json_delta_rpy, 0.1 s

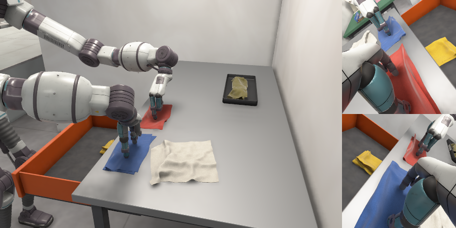R 837 -184 883, -1 -1 -100, -4 100 -1, 45, tips 22 13 153, 22 103 155, 8 54 93. L 849 120 882, 0 1 -100, -5 100 1, 45, tips 21 -13 153, 22 -103 155, 8 -55 92. Base. Camera 1188 -982 1435, -22 87 -44, 97 24 0

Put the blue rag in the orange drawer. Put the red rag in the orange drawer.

{"right": {"position": {"x": 0.0, "y": 0.4, "z": -1.2}}, "left": {"position": {"x": -0.3, "y": 0.1, "z": -1.0}}}
